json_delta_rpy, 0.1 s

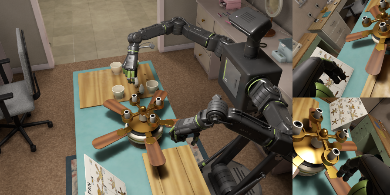R 533 -264 260, 1 2 -100, 47 88 2, 49, tips 15 15 124, 24 79 126, 6 79 125, -10 40 65, -21 39 59. L 433 345 368, 0 -1 -100, -82 57 0, 49, tips 15 -15 124, 24 -78 125, 6 -79 126, -9 -40 66, -22 -39 60. Base. Camera 709 1088 1220, -14 -77 -63, -98 21 -4

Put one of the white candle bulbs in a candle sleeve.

{"right": {"position": {"x": -3.5, "y": -21.5, "z": -4.8}, "rotation": {"roll": 0.1, "pitch": -0.1, "yaw": -3.3}, "little": {"little_x": 0.1, "little_y": 0.1, "little_z": 1.1}}}
